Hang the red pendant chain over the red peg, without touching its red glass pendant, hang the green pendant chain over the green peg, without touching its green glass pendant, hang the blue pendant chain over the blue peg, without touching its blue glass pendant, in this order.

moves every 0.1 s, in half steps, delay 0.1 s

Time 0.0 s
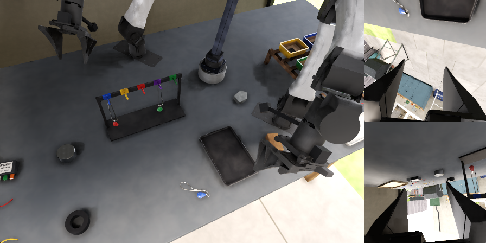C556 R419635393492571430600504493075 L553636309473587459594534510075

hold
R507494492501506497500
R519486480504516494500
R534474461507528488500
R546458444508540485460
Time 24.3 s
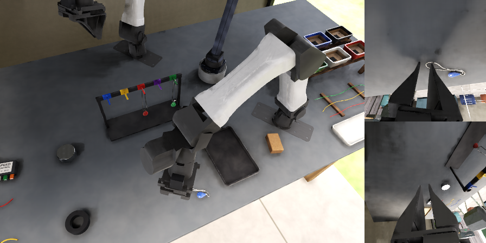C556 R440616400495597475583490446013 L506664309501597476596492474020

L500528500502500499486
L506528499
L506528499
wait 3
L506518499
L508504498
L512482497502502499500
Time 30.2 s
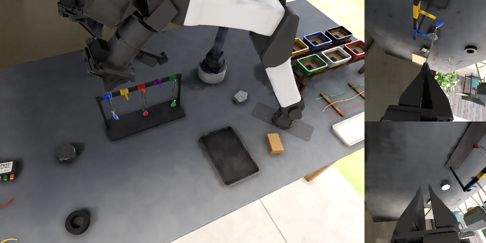C556 R440616400495597474583490446013 L459614343443581488539514409002

hold
hold
hold
hold
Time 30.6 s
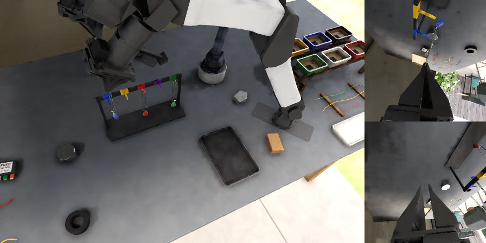C556 R440616400495597474583490446013 L459614343443581488539514409002

hold
hold
hold
hold
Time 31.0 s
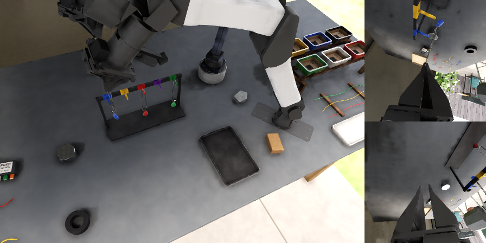C556 R440616400495597474583490446013 L459614343443581488539514409002

hold
hold
hold
hold
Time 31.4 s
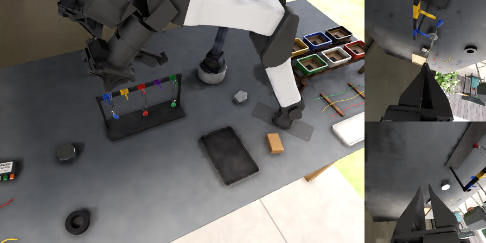C556 R440616400495597474583490446013 L459614343443581488539514409002

hold
hold
hold
hold
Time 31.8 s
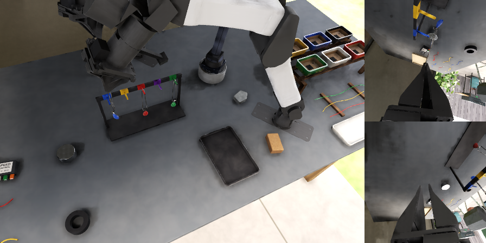C556 R440616400495597474583490446013 L459614343443581488539514409002

hold
hold
hold
hold
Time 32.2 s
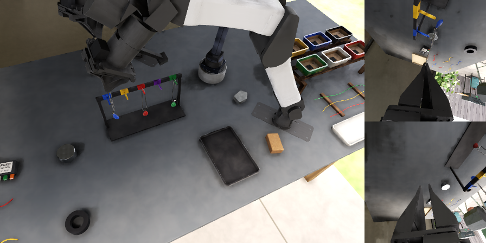C556 R440616400495597474583490446013 L459614343443581488539514409002

hold
hold
hold
hold
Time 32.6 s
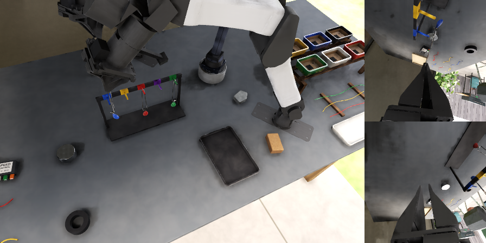C556 R440616400495597474583490446013 L459614343443581488539514409002

hold
hold
hold
hold
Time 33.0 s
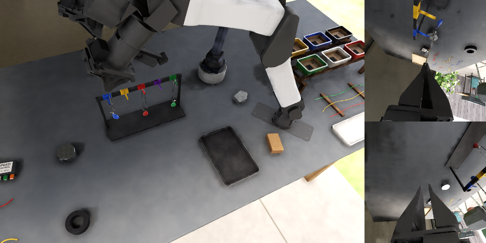C556 R440616400495597474583490446013 L459614343443581488539514409002

hold
hold
hold
hold
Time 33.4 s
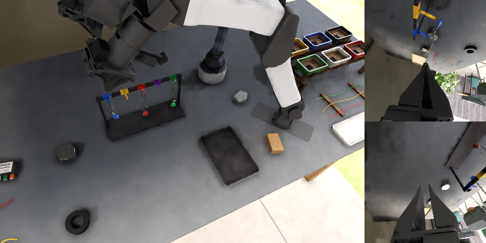C556 R440616400495597474583490446013 L459614343443581488539514409002

hold
hold
hold
hold
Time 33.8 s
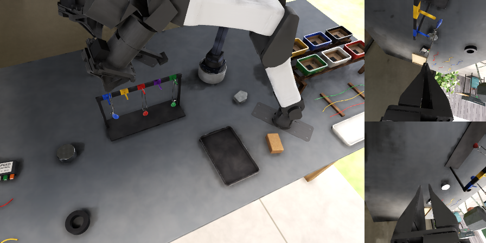C556 R440616400495597474583490446013 L459614343443581488539514409002

hold
hold
hold
hold
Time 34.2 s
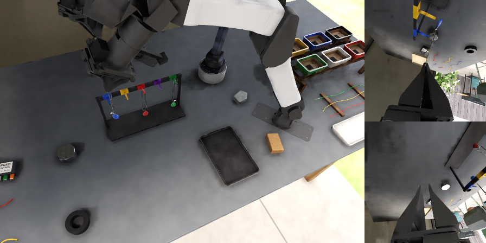C556 R440616400495597474583490446013 L459614343443581488539514409002

hold
hold
hold
hold
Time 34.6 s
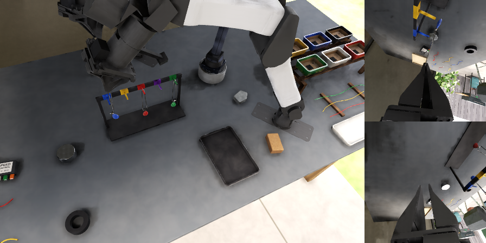C556 R440616400495597474583490446013 L459614343443581488539514409002

hold
hold
hold
hold
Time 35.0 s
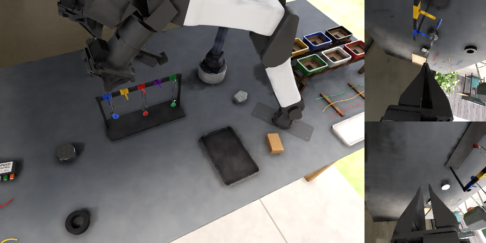C556 R440616400495597474583490446013 L459614343443581488539514409002

hold
hold
hold
hold
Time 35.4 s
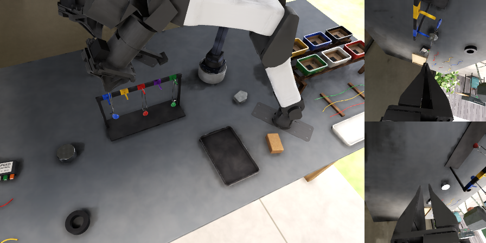C556 R440616400495597474583490446013 L459614343443581488539514409002

hold
hold
hold
hold
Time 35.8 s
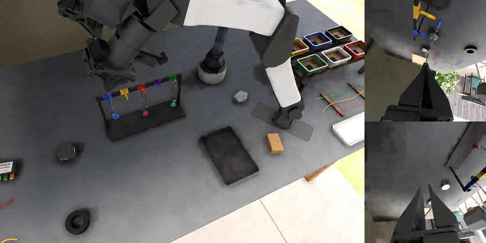C556 R440616400495597474583490446013 L459614343443581488539514409002

hold
hold
hold
hold
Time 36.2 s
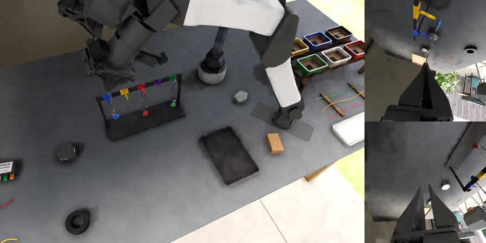C556 R440616400495597474583490446013 L459614343443581488539514409002

hold
hold
hold
hold
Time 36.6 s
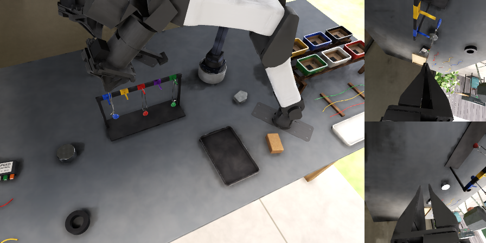C556 R440616400495597474583490446013 L459614343443581488539514409002

hold
hold
L498518501
L498524501502500495500
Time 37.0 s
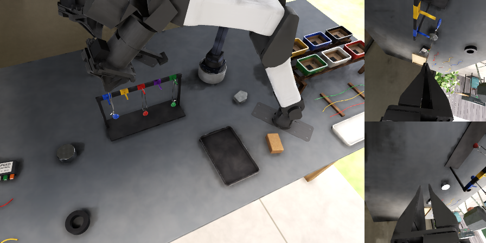C556 R440616400495597474583490446013 L459614343443581488539514409002

L496528502503500492500
L495528503504500494500
L493532504504500494500
L492540506504500494500
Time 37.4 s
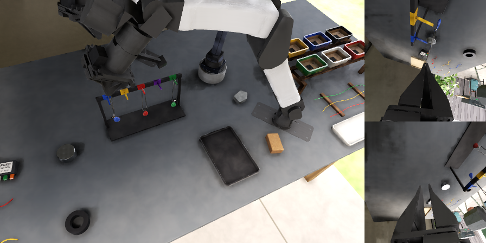C556 R440616400495597474583490446013 L459619343447584489540513409002

L493542504505498491500
L493544504505498491500
L491538504505500493500
L491528504505500496500
